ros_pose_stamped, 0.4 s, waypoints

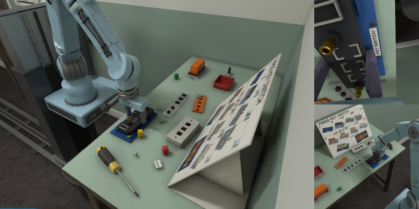R 455 -75 35, 0 1 -100, -100 2 0, 57. Camera 856 -500 513, -44 67 -61, 84 54 -2
pose: {position: {x: 0.4551, y: -0.0753, z: 0.0346}, orientation: {x: -0.702, y: 0.713, z: 0.003, w: 0.001}}
gripper: {position: 0.0572}

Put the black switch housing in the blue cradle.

pose: {position: {x: 0.4542, y: -0.0805, z: 0.0307}, orientation: {x: -0.705, y: 0.709, z: 0.003, w: 0.001}}
gripper: {position: 0.0515}
